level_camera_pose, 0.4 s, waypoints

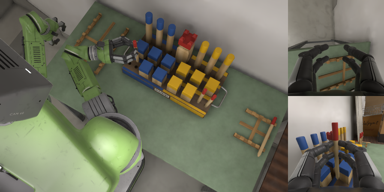R -53 968 515, 100 -3 8, 8 7 -99, 7, tips 18 -12 146, 18 12 146, -18 12 145, -18 -11 146. L -426 1097 673, 3 91 41, 51 -37 78, 38, tips 18 27 147, 18 -27 147, -18 -27 147, -18 27 146. Base. Camera 1199, -1 95 31, 100 2 0
R487742379600497508508507401007t500500500i500500500m500500500r500500500 L393774418503591541551463578038t500500500i500500500m500500500r500500500 B500500500

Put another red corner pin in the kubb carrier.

R484750379599500510510500401000t500521489i500468480m500470483r500532482 L394774418503591541551463578038
